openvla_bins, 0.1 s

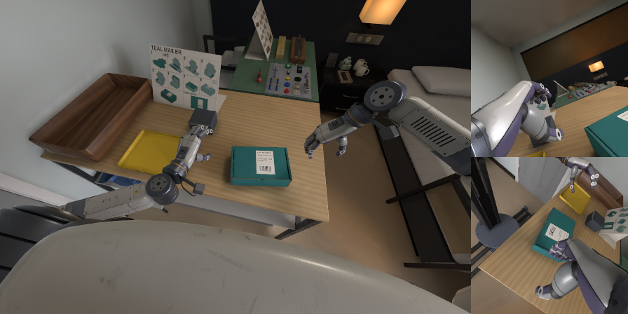R 308 -11 553, 24 62 74, -96 4 27, 73, tips 15 3 124, 21 90 125, 4 91 125, -12 91 121, -27 93 108. L -97 -49 579, 41 -21 89, -7 96 26, 73, tips 15 -3 124, 21 -91 125, 4 -91 125, -13 -91 122, -28 -93 108. Base. Head 11 57. Camera 1543, 0 -54 -84

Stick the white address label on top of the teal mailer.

128 128 128 128 128 128 193 128 128 128 128 128 128 128 128 128 128 128 128 128 128 128 128 129 126 128 128 128 195 128 128 128 128 128 128 128 128 128 128 128 128 128 128 128 128 128 128 128 128
